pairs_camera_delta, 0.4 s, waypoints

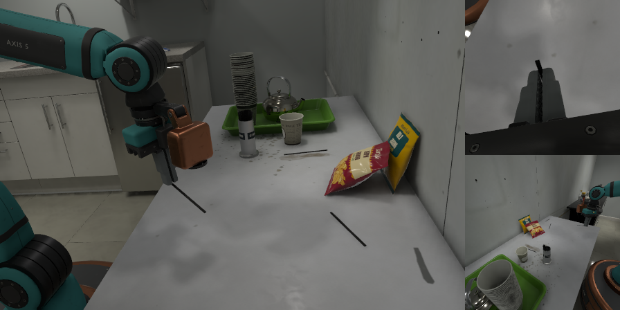R -123 43 747, 17 88 44, 70 -42 58, 3. Camera 431, -11 -92 -38

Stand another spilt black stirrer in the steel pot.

position x=+29 y=-82 z=+61 rotation rx=+13.3 ry=-0.1 rz=+8.9 grip=-3
